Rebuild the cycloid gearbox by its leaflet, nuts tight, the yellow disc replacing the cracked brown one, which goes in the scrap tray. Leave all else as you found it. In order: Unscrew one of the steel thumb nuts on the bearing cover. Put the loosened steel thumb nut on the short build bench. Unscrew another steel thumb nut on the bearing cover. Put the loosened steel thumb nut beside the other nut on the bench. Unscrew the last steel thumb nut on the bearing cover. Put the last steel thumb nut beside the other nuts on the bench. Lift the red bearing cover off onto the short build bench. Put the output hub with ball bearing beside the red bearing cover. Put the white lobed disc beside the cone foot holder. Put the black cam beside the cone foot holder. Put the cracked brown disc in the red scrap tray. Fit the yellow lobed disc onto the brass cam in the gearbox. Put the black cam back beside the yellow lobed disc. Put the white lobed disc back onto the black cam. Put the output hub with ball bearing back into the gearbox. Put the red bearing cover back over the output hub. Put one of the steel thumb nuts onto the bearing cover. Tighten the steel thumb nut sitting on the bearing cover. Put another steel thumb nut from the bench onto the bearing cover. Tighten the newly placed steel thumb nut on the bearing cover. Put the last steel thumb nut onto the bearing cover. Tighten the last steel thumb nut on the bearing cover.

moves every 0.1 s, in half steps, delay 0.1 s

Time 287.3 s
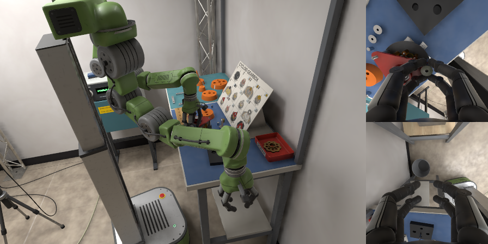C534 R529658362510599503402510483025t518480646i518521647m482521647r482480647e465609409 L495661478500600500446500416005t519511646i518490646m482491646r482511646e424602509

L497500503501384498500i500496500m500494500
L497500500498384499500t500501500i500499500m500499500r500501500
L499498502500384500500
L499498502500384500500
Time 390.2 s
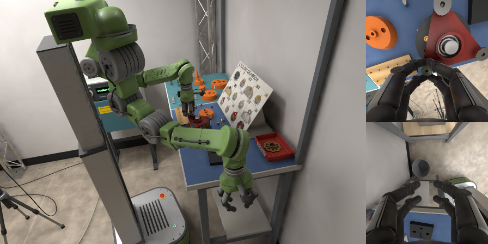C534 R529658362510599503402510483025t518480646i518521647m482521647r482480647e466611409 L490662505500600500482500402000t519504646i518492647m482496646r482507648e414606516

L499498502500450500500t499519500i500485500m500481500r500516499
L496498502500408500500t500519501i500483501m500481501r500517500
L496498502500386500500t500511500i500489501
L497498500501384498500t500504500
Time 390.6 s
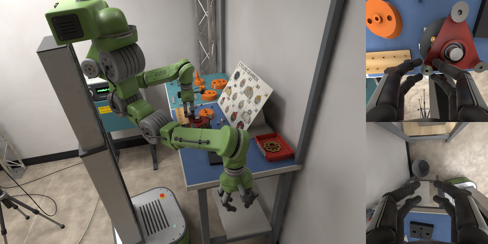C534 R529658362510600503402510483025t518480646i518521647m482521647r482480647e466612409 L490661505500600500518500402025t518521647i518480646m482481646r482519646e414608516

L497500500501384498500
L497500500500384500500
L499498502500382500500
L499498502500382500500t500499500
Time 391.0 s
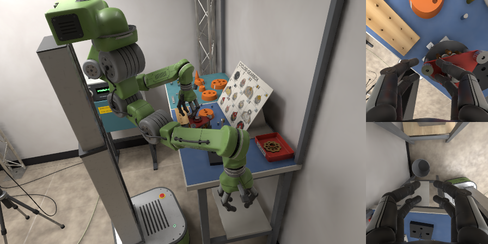C534 R529658362510599503402510483025t518480646i518521647m482521647r482480647e466612409 L490661505500600500591500459034t518525647i518476647m482475647r482523646e415614516

L499500502500384500500
L499500502500384500500
L497500500500384500500
L497500500500384500500
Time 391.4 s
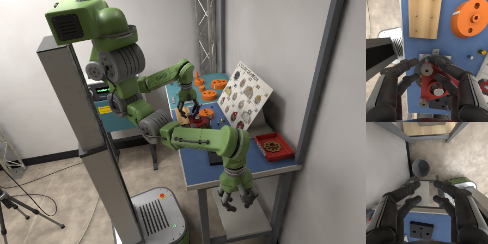C534 R529658362510599503402510483025t518480646i518521647m482521647r482480647e466612409 L490661505500600500590500543033t518524646i518475647m482475647r482525647e417619516

L496500502500384500500
L496498502500384500500e503504500
L499498502500382500500e500496500
L497500500500382500500e500498500
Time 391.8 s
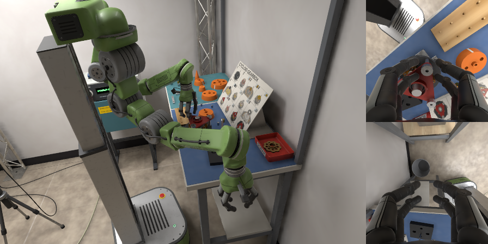C534 R529658362510599503402510483025t518480646i518521647m482521647r482480647e466612409 L490661506500600500537500593033t518524646i518475647m482475647r482525647e417621516

L497502500500384500500e500500500
L499500502498384499500
L499500502498384499500e500506500
L499498502500384500500e500498500
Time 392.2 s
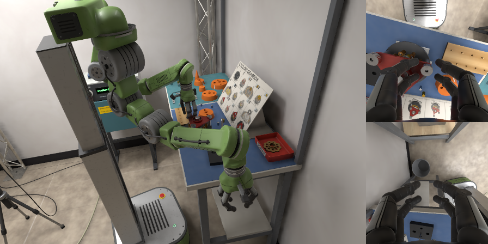C534 R529658362510599503402510483025t518480646i518521647m482521647r482480647e466611409 L490661506500600500453500588033t518524646i518475647m482476646r482525647e417622516

L498498506500384500500e502496501
L496498512500382500500e499502502
L493500515500382500500e495504503
L490500515500384500500e493508502
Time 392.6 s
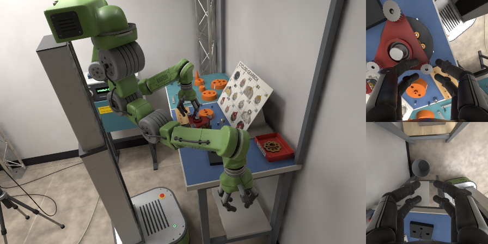C534 R529658362510599503402510483025t518480646i518521647m482521647r482480647e465611409 L490661507500600500401500512032t518524646i518476647m482475646r482525647e417622516

L484498510500384500500e490512502
L481498505500390500500
L488498503501430498500
L493500502
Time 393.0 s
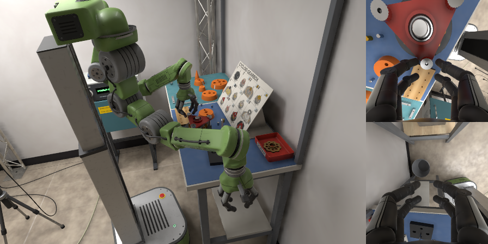C534 R529658362510600503402510483025t518480646i518521647m482521647r482480647e466612409 L488661509500600500419500442032t518524646i518476647m482475646r482525647e415624516

L497500500500496500500
L497500500
hold
Lt500497500i500503500m500503500r500497500
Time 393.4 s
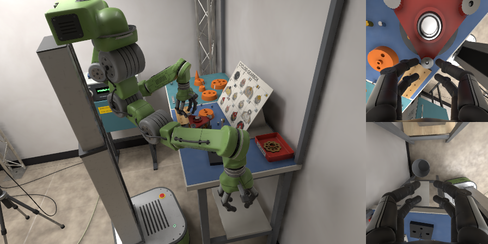C534 R529658362510599503402510483025t518480646i518521647m482521647r482480647e466612409 L487661509500600500426500433032t518524646i518476647m482475646r482525647e415625516

L497498503500504500500t500495500i500505500m500508500r500492500
L497498503500506500500i500505500m500510500r500495500
L499498502500506500500t500495500i500505500m500505500r500495500
L499498502498506499500t500495500i500505500m500504500r500495500
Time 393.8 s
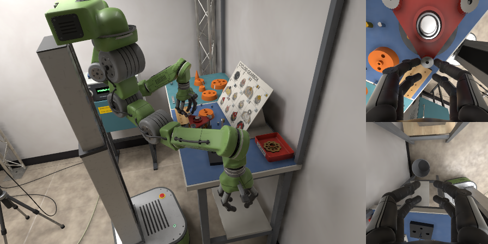C534 R529658362510599503402510483025t518480646i518521647m482521647r482480647e466612409 L487661509500600500424500435024t518520647i518480647m482483647r482519647e415624516

L499500502498506499500t500497499i500504499m500504499r500496499
L499500502500512500500t500492496i500513495m500512495r500489495
L505500504500550500500t500486494i500521491m500519492r500482492
L511498506500592500500t500484493i500523489m500518491r500482491
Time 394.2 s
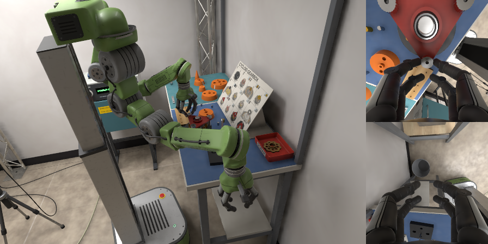C534 R529658362510599503402510483025t518480646i518521647m482521647r482480647e466612409 L488661509500600500418500443020t518518646i518482647m482491644r482511644e415624516

L513498506500612500500t500484494i500524490m500513494r500487495
L516498503500616500500
L514498498498618499500
L513498500500610497500i500522490e506476499
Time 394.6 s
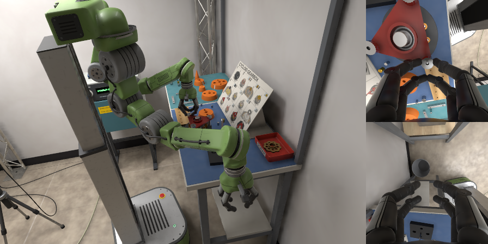C534 R529658362510599503402510483025t518480646i518521647m482521647r482480647e466612409 L492661509500600500405500530019t520518646i518483646m482495642r482506643e418620516

L507498501500570497500
L502498504501526498500t499485494i500520491m500510495r500491495
Lt499484493i501522490m500512494r500489494
Li501523490
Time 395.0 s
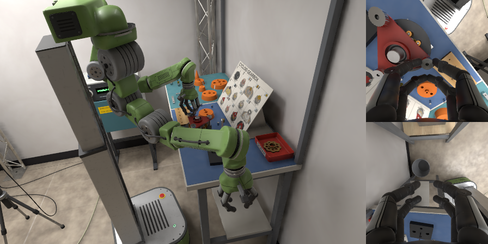C534 R529658362510599503402510483025t518480646i518521647m482521647r482480647e465611409 L492661509500600500419500558018t520517646i518482646m482495642r482506643e418617516

Lt499488495i501518493m500509496r500491496
Lt499496499i500506498m500503499r500497499
Lt500501500i500499500m500499500r500501500
Lt500501500i500499500m500499500r500501500
Lt500502500i500499500m500498500r500502500
L500500503500500500500t500502500i500499500m500498500r500502500
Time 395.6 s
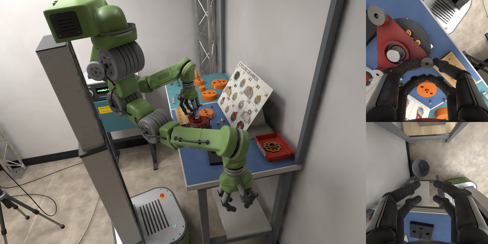C534 R529658362510599503402510483025t518480646i518521647m482521647r482480647e465611409 L492661509500600500419500558023t520519647i518480646m482493643r482508643e418617516

L499500502t499505500i500495500m500492501r500508501
Lt499507500i500492500m500486502r500513502
Lt499505500i500495500m500486503r500513503
Lt499501500i500499500m500489502r500510502
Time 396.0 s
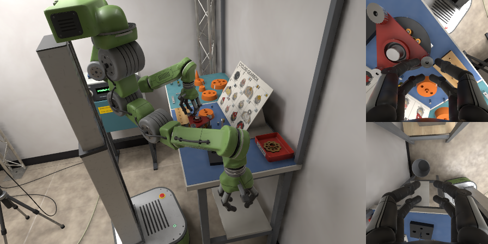C534 R529658362510599503402510483025t518480646i518521647m482521647r482480647e465611409 L493661509500600500419500558032t519524647i518476647m482486644r482515644e418617516

hold
Lr500503501
Lm500498501
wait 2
L497482500t500506500i500495500m500495500r500506500
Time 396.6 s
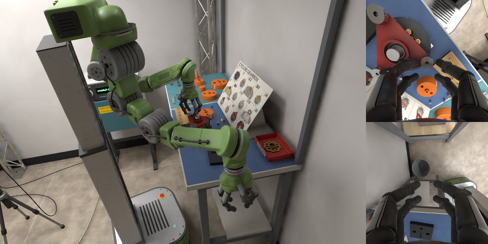C534 R529658362510599503402510483025t518480646i518521647m482521647r482480647e465611409 L493661509500600500419500558034t518525647i518475647m482475647r482525647e418617516

L497466503t500511500i500489500m500489500r500511500
L498452509t500512500i500488500m500488500r500512500
L497446520
L498448550
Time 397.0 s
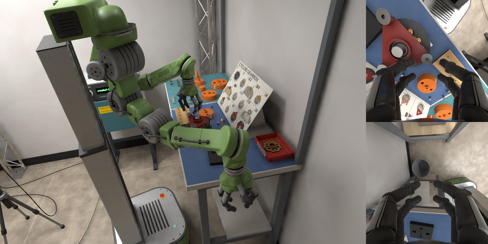C534 R529658362510599503402510483025t518480646i518521647m482521647r482480647e465611409 L493655510500600500419500558052t518535647i518466647m482466647r482534647e419614516

L497458580
L497474600
L499484607
L500492600
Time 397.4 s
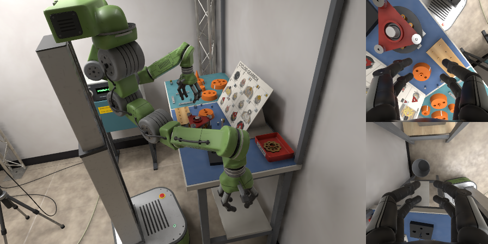C534 R529658362510599503402510483025t518480646i518521647m482521647r482480647e465611409 L493646525500600499419501558060t518538647i518462647m482462647r482538647e420608519

L500496587
L497498564
L496500543
L497500520
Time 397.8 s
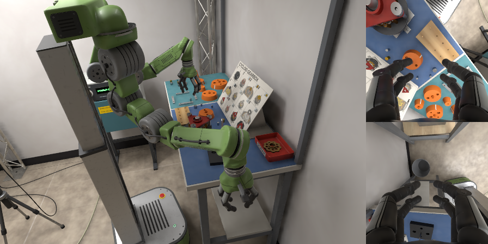C534 R529658362510599503402510483025t518480646i518521647m482521647r482480647e465611409 L493645544500600499419500558060t518538647i518462647m482462647r482538647e423606523

L498500506
hold
hold
hold
